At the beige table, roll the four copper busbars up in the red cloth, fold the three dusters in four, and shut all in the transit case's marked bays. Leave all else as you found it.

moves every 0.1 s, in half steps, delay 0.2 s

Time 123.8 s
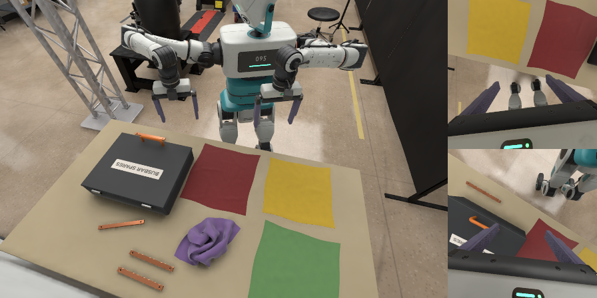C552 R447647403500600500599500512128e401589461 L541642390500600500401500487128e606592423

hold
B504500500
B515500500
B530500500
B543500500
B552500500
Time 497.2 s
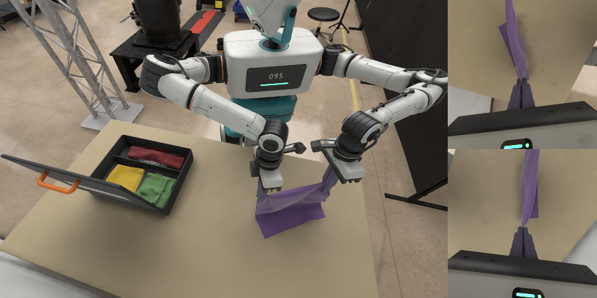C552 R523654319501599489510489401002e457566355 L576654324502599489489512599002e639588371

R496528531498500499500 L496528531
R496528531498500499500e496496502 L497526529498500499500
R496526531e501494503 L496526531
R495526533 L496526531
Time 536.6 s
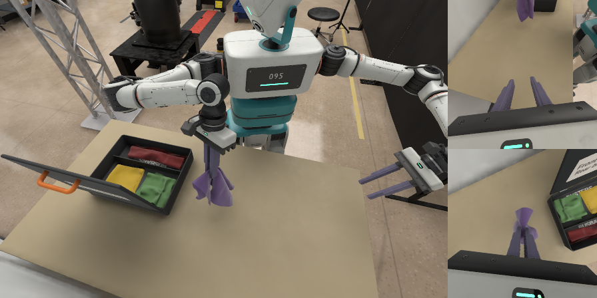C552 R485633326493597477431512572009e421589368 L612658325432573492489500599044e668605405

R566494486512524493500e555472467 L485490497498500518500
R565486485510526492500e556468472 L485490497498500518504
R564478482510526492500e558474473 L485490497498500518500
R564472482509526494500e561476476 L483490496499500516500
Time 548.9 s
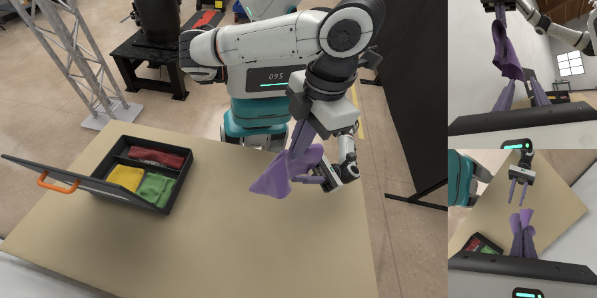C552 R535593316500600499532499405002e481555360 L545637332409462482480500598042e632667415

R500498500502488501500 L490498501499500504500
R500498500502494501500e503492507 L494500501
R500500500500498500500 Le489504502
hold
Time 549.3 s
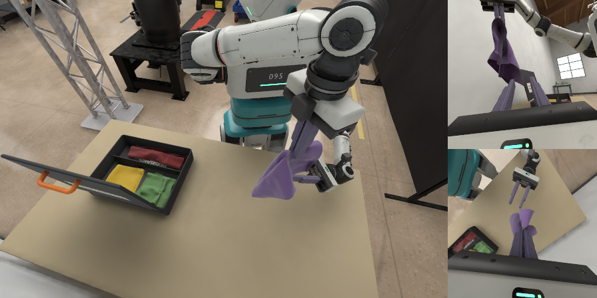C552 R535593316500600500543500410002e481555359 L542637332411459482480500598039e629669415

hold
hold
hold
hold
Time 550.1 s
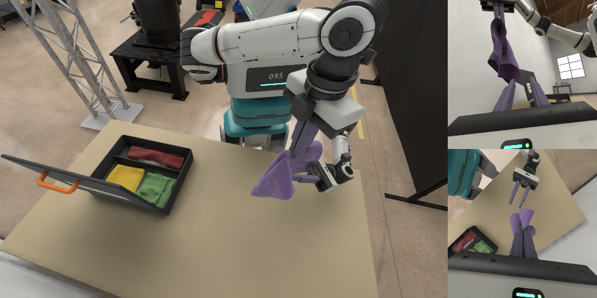C552 R535593316500600500544500410002e481554360 L542637332410459482480500598039e628670415

hold
hold
hold
hold
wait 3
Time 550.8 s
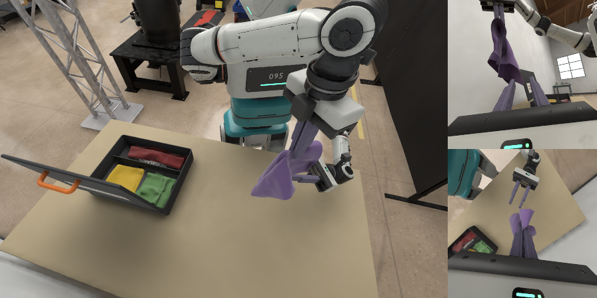C552 R535593316500600500544500410002e481554360 L542637332410459482480500598039e628670415

hold
R500500500500502500500 L498500499502500501500
R498500499500504500500 L498502499503500502500
R495500497500508500500 L496504499506500502500
R492500497500514500500 L496504499508502503500
R491500496500518500500 L494504498509502504500
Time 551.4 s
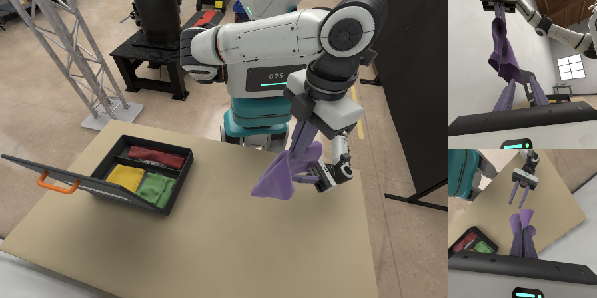C552 R535593316500600500542500409002e481554360 L542637332411459481480498598039e627670416

R489500495500520500500 L491506499512500503500
R487500494500522500500 L491506499514500504500
R487498494500524500500 L491506499516502505500
R487500494500524500500 L492506497516502505500
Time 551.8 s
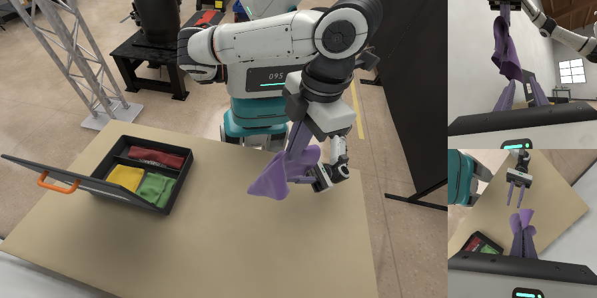C552 R533593315500600500528500404002e480554360 L540638332412458478481489598039e627670417

R487500494500524500500 L492506497514500504500
R487500494500524500500 L491508499513500506500
R489498495499524502500 L491508499514502507497
R489500495499524502500 L492508497514502507500e483510511
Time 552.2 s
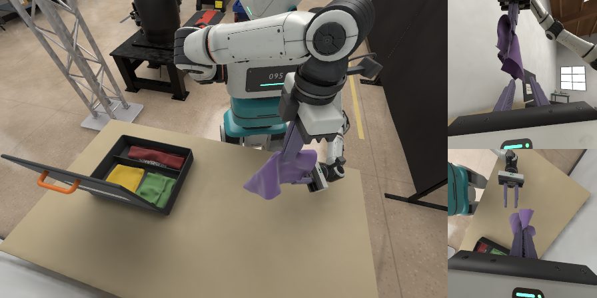C552 R530593314500600500510500400002e478554360 L539639331413458474483477596039e626671418

R487500494500524500500 L492506497513500506500e480512513
R487500494500524500500 L491506499513500506500e480510513
R487500494500524500500 L491506499514502507500e481508511
R489500495500522500500 L492506497513502509500
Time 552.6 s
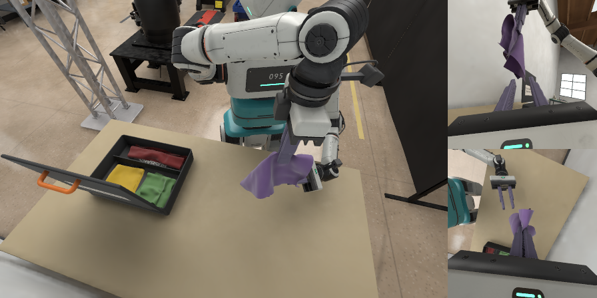C552 R527593313499600500491500400002e477554360 L537641331415456470485466593036e622673421

R489500495500522500500 L492506497512502508500
R489500495500518500500 L493506500510502507500
R492500495500514500500 L496504499508502505500
R495500497500510500500 L497502498505500503500
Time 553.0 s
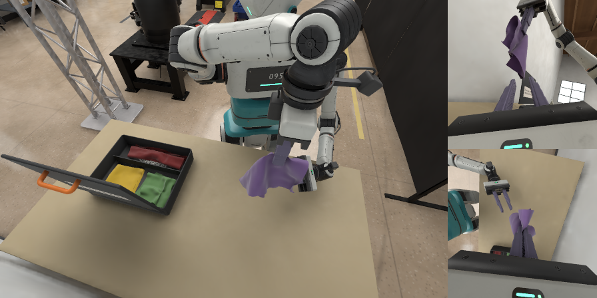C552 R525593312499600500476500403002e475553361 L535642331417454468489458590036e618675423

R498500499500506500500 L498502499503500502500
hold
hold
hold
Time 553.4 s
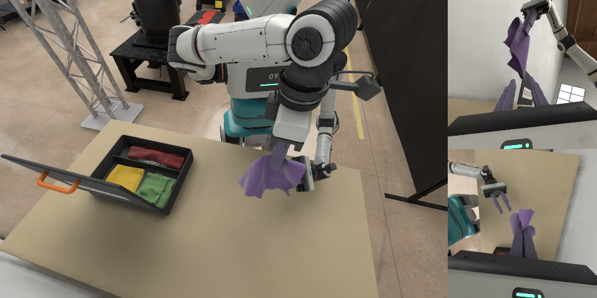C552 R523593311500600500468500405002e475553361 L534643331418453466491453588036e617675423

hold
hold
R500500500500502500500
hold
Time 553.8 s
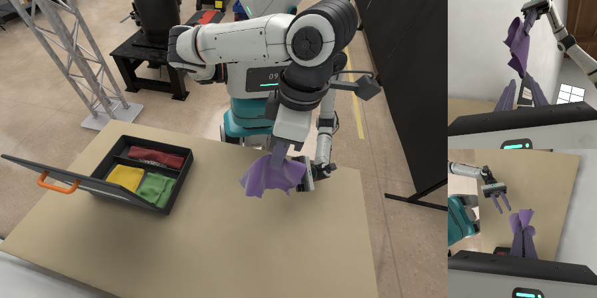C552 R523593311500600500468500405002e475553361 L534643331418453466491453588036e617675423

hold
hold
hold
hold
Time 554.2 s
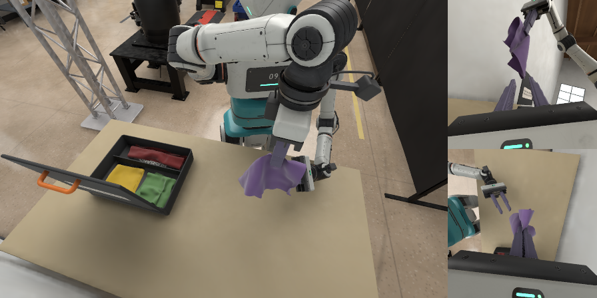C552 R523593311500600500467500406002e475553361 L534643331418453466491453588036e617675423

hold
L498500499
L496498499
L492494497
L489492495
L484490495
L481488492
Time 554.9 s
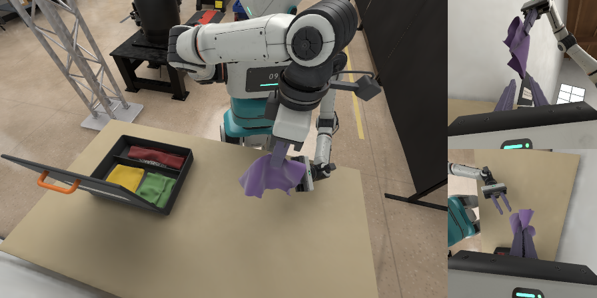C552 R523593311500600500467500406002e475553361 L533642330418453466491453588036e617675423

L479486491
L479488491
L480488494
L481488492
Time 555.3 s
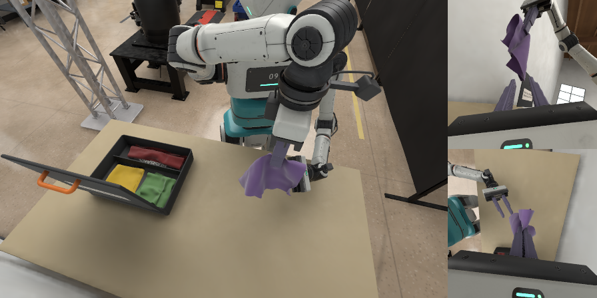C552 R523593311500600500467500406002e475553361 L529640329418453466491453588036e615676420

L479486491
L479488491
L479488491
L481488492
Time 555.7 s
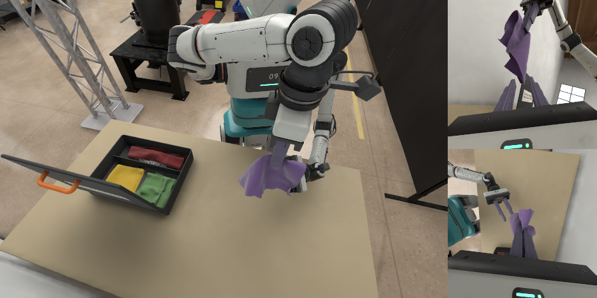C552 R523593311500600500467500406002e475553361 L524637327418453466491453588036e612676417

L484490495e502496487
L489492495e503496488
L492494497e499498494
L494498498e497500498
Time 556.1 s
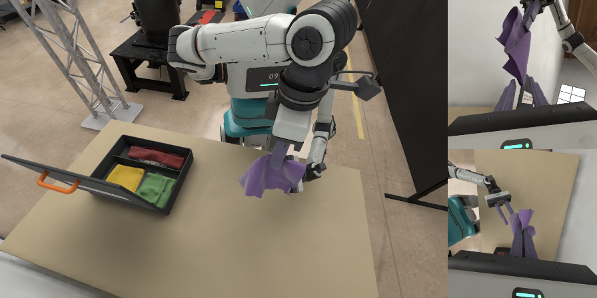C552 R523593311500600500467500406002e475553361 L520634325418453466491453588036e611675414

hold
L498500499
hold
hold
L500500500500500500492
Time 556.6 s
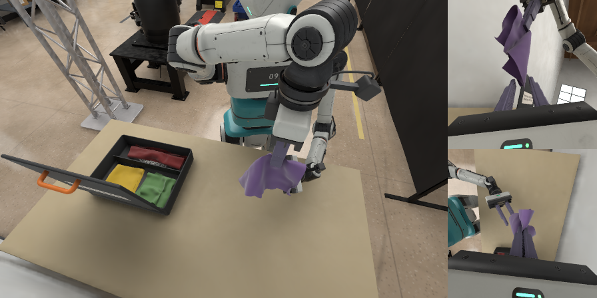C552 R523593311500600500467500406002e475553361 L519634325418453466491453588036e610675413

hold
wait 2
L500500500500500500492
hold
L500498500500500500493
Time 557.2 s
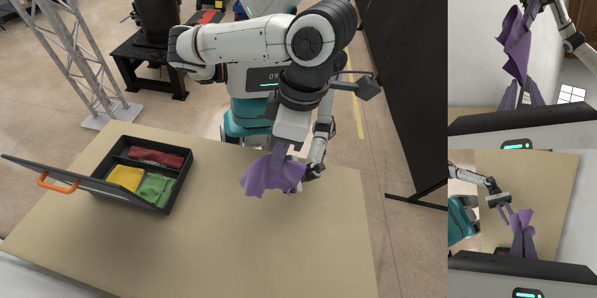C552 R523593311500600500467500406002e475553361 L519634325418453466491453588028e610675413

hold
L499498502
L499500502500500500487
hold
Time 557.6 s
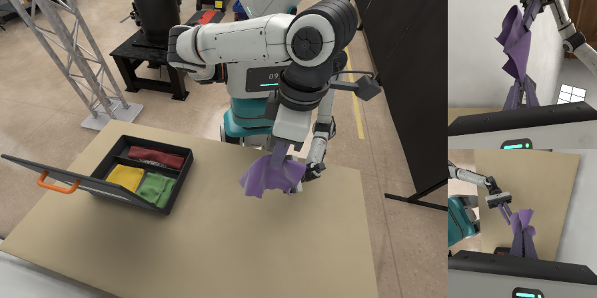C552 R523593311500600500467500406002e475553361 L519633325418453466491453588013e610675413

L500500500
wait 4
L497498501
hold
hold
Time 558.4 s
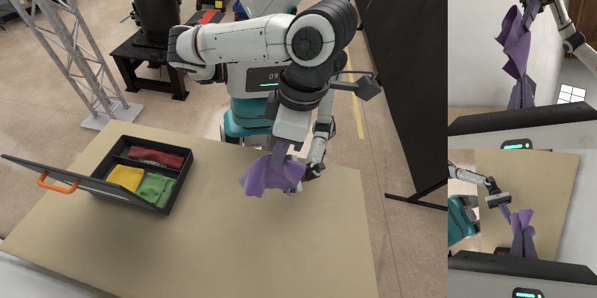C552 R523593311500600500467500406002e475553361 L519633325418453466491453588002e610675413

hold
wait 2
R497500501 L504500501499500497500
R497500501498500499500 L507500500497498493500
R494502501499498497500 L514498500496496488500
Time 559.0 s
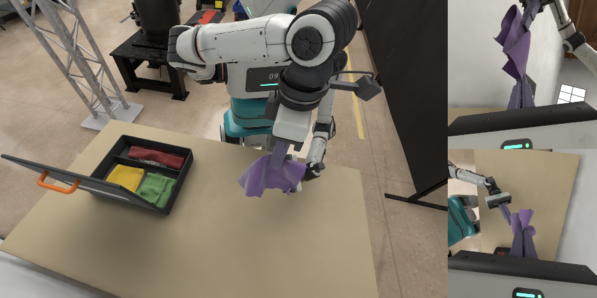C552 R523593311500600500467500406002e475553361 L519633325418453466491453588002e610675413

R489504502501498496500 L522498500495496485500
R486508500499498494500 L527498499494498480500
R486508500499498494500 L532496499493496474500
R484508502500500493500 L533492500493496471500
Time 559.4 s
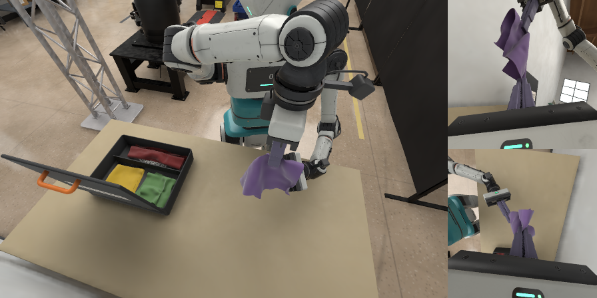C552 R522593311501600500468500405002e471553361 L521633325416458466486455588002e616673412

R486510503499498490500 L536492500491498473500
R487512501499498490500 L534492499493500471500
R490512501499498490500 L531492501493500471500
R492512502499498490500e467504507 L531490501494502472500e570428474
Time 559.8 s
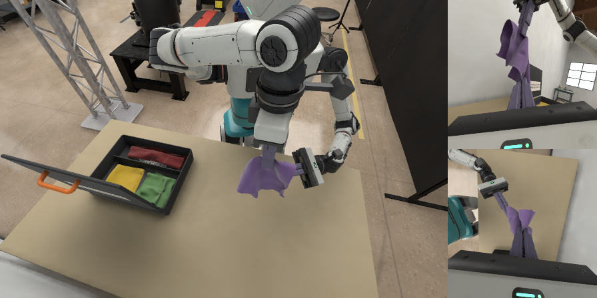C552 R519595312507600499469501405002e463554361 L529631325410475465475465590002e633665408

R493512503499498490500 L529488500497502472500e565422473
R495512504498498489500 L529486500498502470500e556422477
R496514502499498487500 L531486501498504470500e546424480
R496516502499498487500 L531482501500504471500
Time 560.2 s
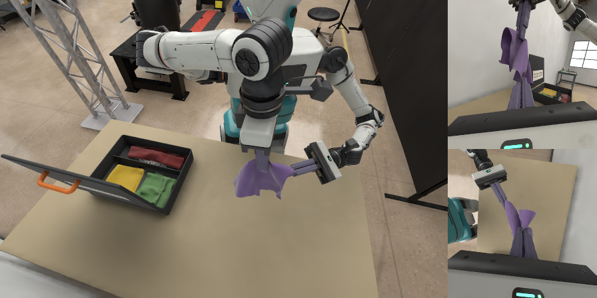C552 R517598312514599498471502404002e455556362 L535630325406492467470474592002e648649402

R496518502497498486500 L531480501500504471500
R498518503498498484500 L529480503500504471500
R499518502498498484500 L528478501500506471500
R499518502498498484500 L526476500501506469500
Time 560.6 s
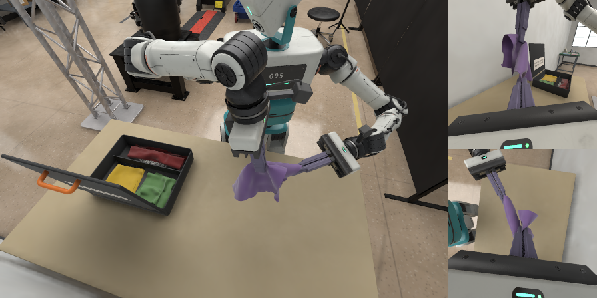C552 R516601312523597497473503404002e446559363 L542626325406513469467482593002e657633398

R501518503498498484500 L527476499503506471500
R502518504498498484500 L526478500503504471500
R502518504497498483500 L523478501503506471500
R502518504497498483500 L522478500503506471500
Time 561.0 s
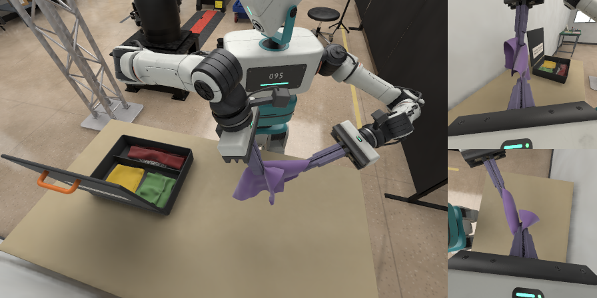C552 R516606313536593495475505403002e438565364 L549620325411536473468490594002e659621394

R503520502498498484500 L521476501501506472500
R506520502498498484500 L519478500501506472500
R509520504497500486500 L519478500503506471500
R513520506495500485500 L517478499503506471500e478446469
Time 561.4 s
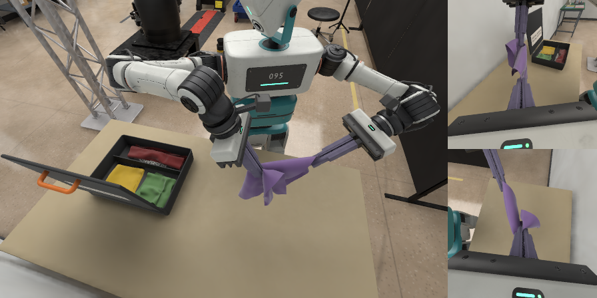C552 R517610314547588493477505403002e431570366 L554615325420555478470495595002e657611387

R517520507497498483500 L517476499503506471500e475442472
R520520506498498484500 L519476500503506471500
R523522505498500484500 L519476500503508471500
R527520506495500485500 L517476499503508471500
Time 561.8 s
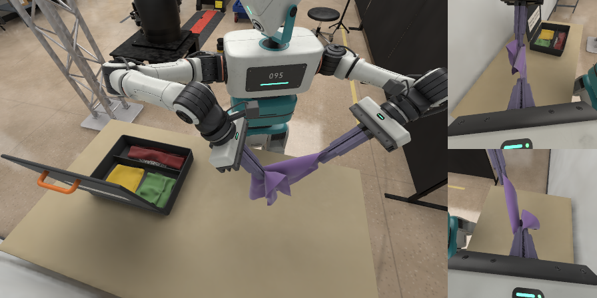C552 R520614315557582491478505402002e425576368 L558610325433572483474500597002e652600380

R526522508495498485500 L516478501503506471500
R526520508497498486500 L516478501504506472500
R526518508497500486500 L514480500504504472500
R526518508497500486500 L513482502504504472500
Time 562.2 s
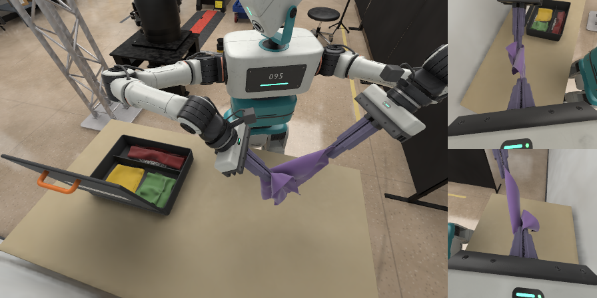C552 R525618316565575490479504402002e422581369 L562606325448584487479502598002e644589374

R524516506497500486500 L511482502504504472500e458444491
R523514505497498486500 L509484501504504472500e459440497
R522512507496498488500 L509486501504504472500e457440500
R520510506496500488500 L509488501504502472500e454444501
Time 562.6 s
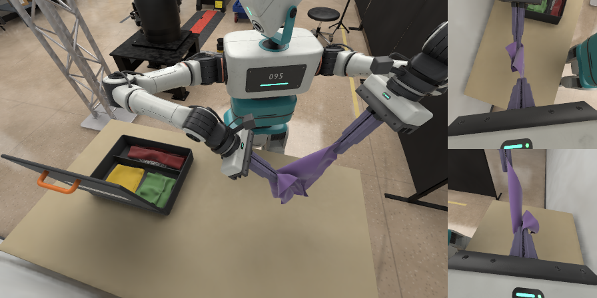C552 R531623318573567488480504402002e421586369 L565601326469595493484502599002e634578371

R519510508498500489500 L509486501504502472500e450448503
R519510508498500489500 L507486500505502470500e446450505
R522508507495500490500 L507488500505502470500e443454506
R520508506497498491500 L507490500504502472500e443460506
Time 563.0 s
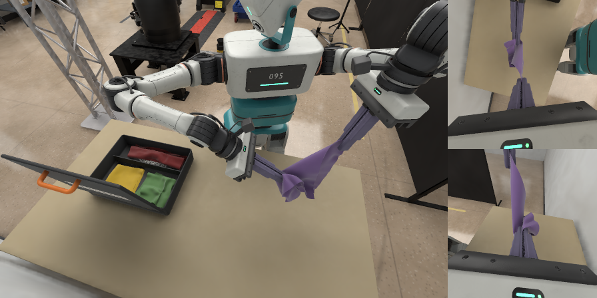C552 R536626319579559487481504402002e420590369 L567598326491600497487502599002e624565371

R519508508497498491500 L506490499504502472500e439458513
R520506506497500491500 L506490499504502472500e435452519
R517504507497500491500 L506490499503502473500e433456523
R514504507497500493500 L504492498501500477500e439468520
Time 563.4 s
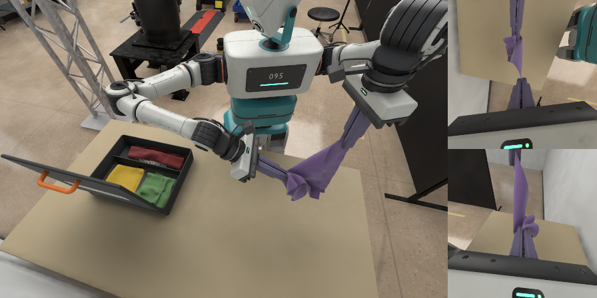C552 R541627321584553486482502402002e419593369 L569596326513599501488500599002e611556373

R512504503497500493500 L503494499500500481500e450478515
R508502503 L503496499502500487500
R505502503 L501496498500500493500e480492506
Le490492505
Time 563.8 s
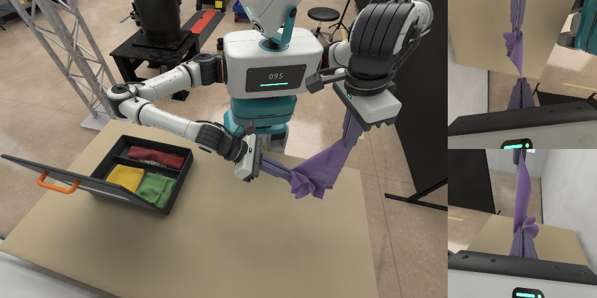C552 R544628322587547485482501402002e420595368 L569594326531595503488500599002e597548377

hold
hold
L500500500
hold
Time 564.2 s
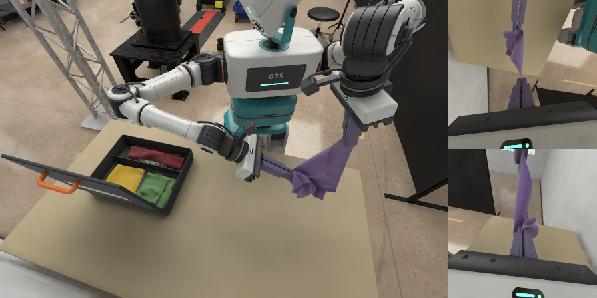C552 R545628322587547485482501402002e420595368 L570594325534594503488501599002e595547378

hold
hold
R500500500500500500507
hold
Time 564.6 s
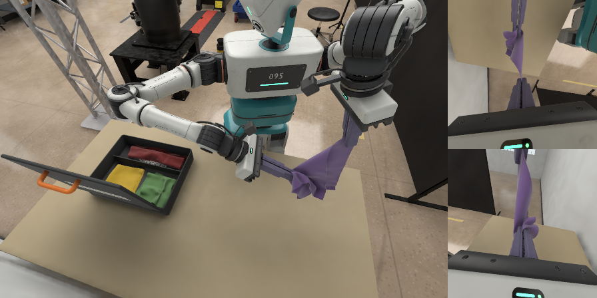C552 R545628322587547485482501402002e420595368 L570594325534594503488501599002e595547378

hold
hold
R500500500500500500522
R498500499
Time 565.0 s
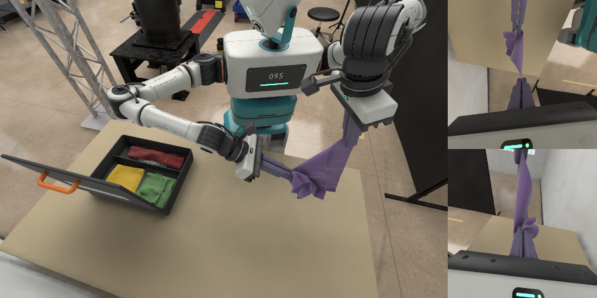C552 R545628322587547485482501402009e420595368 L570594325534594503488501599002e595547378

R497500501500500500514
R494500501
R493500503
R488502504498500499500 L500500500501502498500
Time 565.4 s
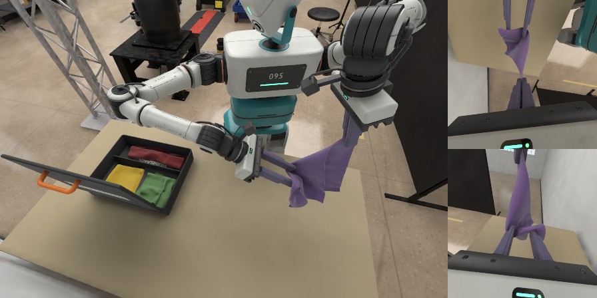C552 R544628322587547485482501402044e420595368 L570594325534594503488501599002e595547378

R483504503
R476508504499500494500 L500500500500500500500
R471512505500498493500 L500500500
R465516503498500492500
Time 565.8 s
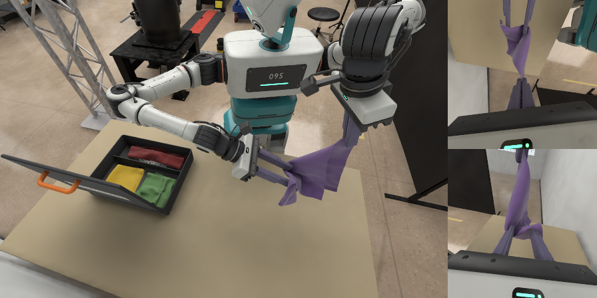C552 R542629323587546484482500402044e417596370 L570594325535594504489500599002e594548378

R460518503498500492500
R456520505498500489500
R452522504498500489500
R453524505498498489500
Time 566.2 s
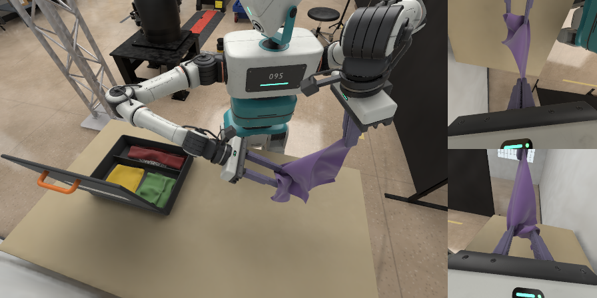C552 R535631324590541484482500402044e412602377 L570594325534594504489500599002e595548378

R459518504498498489500
R470512502
R483508501499500497500
R492506502499500497500
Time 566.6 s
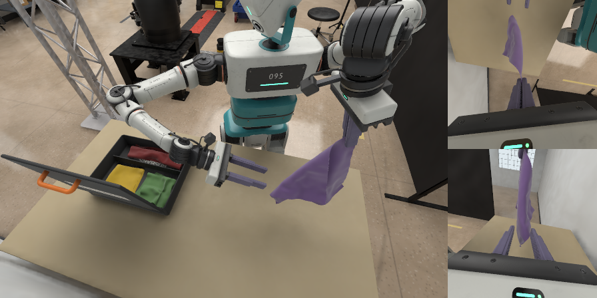C552 R524636325593532484483500402044e406608387 L570594325534594504489500599002e595548378

hold
hold
hold
hold
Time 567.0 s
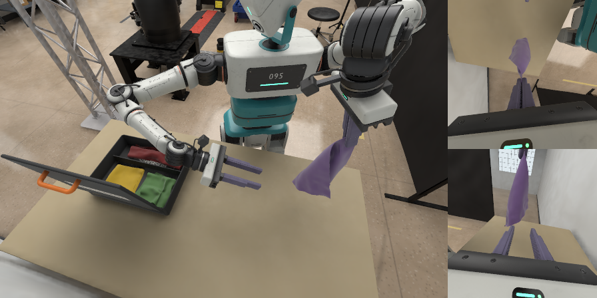C552 R522638325594530483483500402044e405609389 L570594325534594504489500599002e595548378

hold
hold
hold
hold
